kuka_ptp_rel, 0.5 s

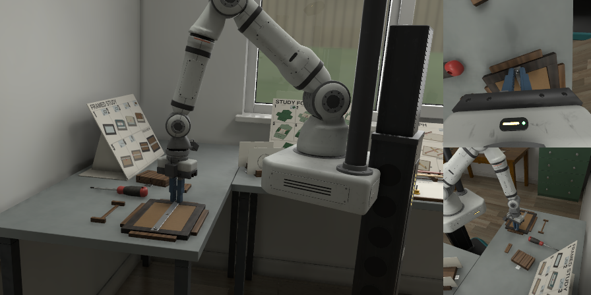R joints -37 44 122 0 14 -60, 402 260 28, 0 0 -100, -99 -12 0, 11. Torso joints 489. Base. Camera -292 1182 450, 50 -84 -22, -85 -52 5

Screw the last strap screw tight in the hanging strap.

PTP_REL {A1 0.04, A2 -0.02, A3 0.06, A4 0.20, A5 -0.09, A6 17.01}
GRIP(0.1)
